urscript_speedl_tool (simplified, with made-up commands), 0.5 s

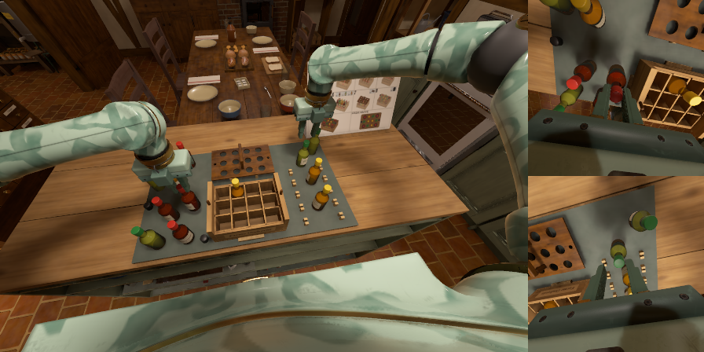R 145 403 458, 0 100 1, 99 0 16, 34. L -226 411 250, -1 100 -1, 99 1 16, 20. Base. Camera 572, 0 82 57, 100 0 0

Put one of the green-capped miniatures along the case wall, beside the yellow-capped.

right: speedl(in_tool([0.000, 0.000, 0.000, 0.00, 0.00, 0.00]), a=5)
right: rq_move(177)
left: speedl(in_tool([0.007, 0.053, -0.175, 0.00, 0.00, 0.00]), a=5)
left: rq_move(255)
set_base([0.000, 0.000, 0.000])
